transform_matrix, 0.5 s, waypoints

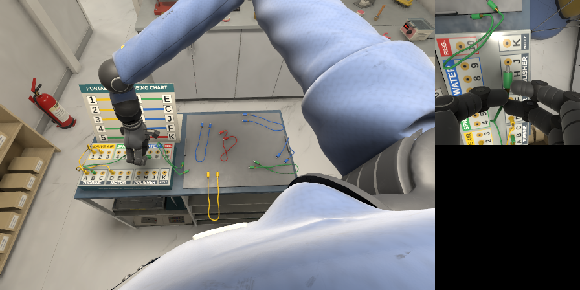R 603 70 175, -10 14 -98, -84 52 16, 0, tips 0 -10 158, 15 13 160, -15 5 160. Base. Head -25 58. Camera 120 -33 904, 47 -22 -85, -43 -90 0
matrix: -0.535 -0.839 -0.098 0.603 -0.842 0.520 0.143 0.070 -0.069 0.159 -0.985 0.175; gripper: 0.000; thumb: 0.000 -0.010 0.158; index: 0.015 0.013 0.160; middle: -0.015 0.005 0.160
base: 0.000 0.000 0.000
head: -0.441 1.017

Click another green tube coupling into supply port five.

matrix: -0.517 -0.854 -0.055 0.656 -0.828 0.483 0.285 0.145 -0.217 0.193 -0.957 0.278; thumb: 0.000 -0.006 0.155; index: 0.015 0.009 0.158; middle: -0.015 0.002 0.158
head: -0.424 1.013
